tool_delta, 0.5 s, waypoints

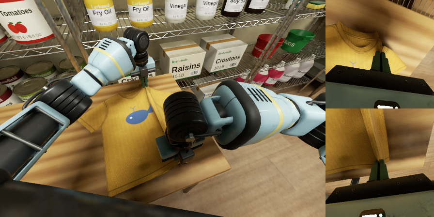R 45 392 138, 3 100 2, 93 -4 36, 3. L -88 396 485, 3 100 2, 93 -3 37, 3. Base. Head 8 50. Camera 1252, 0 77 64, 100 0 0

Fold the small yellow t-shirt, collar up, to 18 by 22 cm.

R505520464494500492498 L505497465494500493497 B500500500
